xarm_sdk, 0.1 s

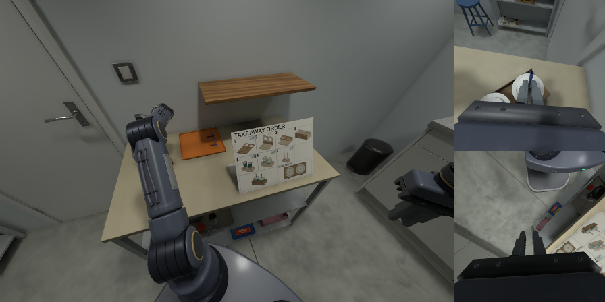R 356 -233 318, 0 0 -100, 0 100 0, 14. L 338 724 125, -55 44 -71, 63 78 0, 5. Base. Camera 43 42 665, 62 35 -70, 49 -87 0
right.set_servo_cartesian([356.1, -233.2, 317.9, 180.0, -0.1, 179.9])
right.set_gripper_position(111)
left.set_servo_cartesian([338.2, 723.8, 124.7, -179.9, -45.0, 141.0])
left.set_gripper_position(40)
base.move(0.0, 0.0, 0.0)

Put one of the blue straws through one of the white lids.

right.set_servo_cartesian([355.9, -233.4, 317.9, 179.9, -0.1, 179.9])
left.set_servo_cartesian([338.5, 724.0, 110.9, -179.9, -45.0, 141.0])
left.set_gripper_position(172)
